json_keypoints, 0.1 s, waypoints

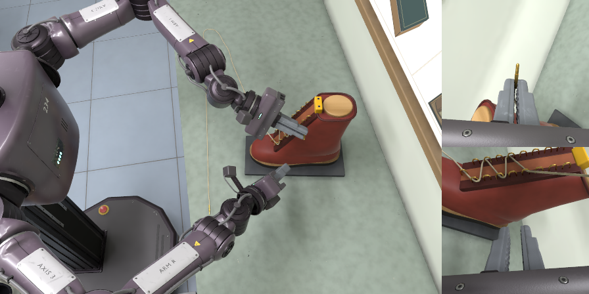R 663 -34 184, 61 71 -35, 54 -5 84, 12. L 704 2 306, 86 -36 -36, -49 -37 -79, 3. Base. Camera 565 -500 1103, -5 51 -86, 100 -3 -8
{"right": {"points": [589.5, -118.8, 226.1, 654.3, -33.0, 170.4, 671.9, -34.8, 197.4]}, "left": {"points": [600.6, 45.8, 348.9, 698.2, -1.9, 296.6, 709.3, 6.6, 314.5]}, "base": [0.0, 0.0, 0.000]}

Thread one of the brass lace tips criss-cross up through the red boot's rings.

{"right": {"points": [589.4, -122.4, 219.5, 654.9, -34.3, 168.3, 670.6, -35.6, 196.5]}, "left": {"points": [605.1, 63.0, 380.8, 706.3, 16.2, 335.2, 715.5, 26.2, 349.8]}, "base": [0.2, -0.3, -0.001]}
